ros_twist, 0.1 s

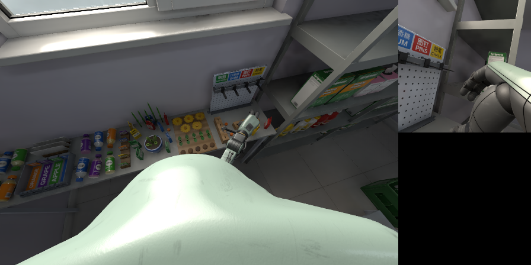R 551 -378 996, 70 -31 -64, 26 -72 64, 65, tips 19 14 149, 31 98 150, 8 98 150, -14 48 79. Base. Camera 96 -10 1679, 50 -7 -87, -14 -99 0

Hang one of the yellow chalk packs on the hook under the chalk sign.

twist: {linear: {x: -0.031, y: -0.055, z: -0.030}, angular: {x: 0.29, y: 0.08, z: 0.16}}
gripper: {position: 0.065}
thumb: {thumb_x: 0.000, thumb_y: 0.000, thumb_z: 0.000}
index: {index_x: 0.000, index_y: 0.000, index_z: 0.000}
middle: {middle_x: 0.000, middle_y: 0.000, middle_z: 0.000}
ring: {ring_x: 0.000, ring_y: 0.000, ring_z: 0.000}
cmd_vel: {linear: {x: 0.000, y: 0.000}, angular: {z: 0.00}}
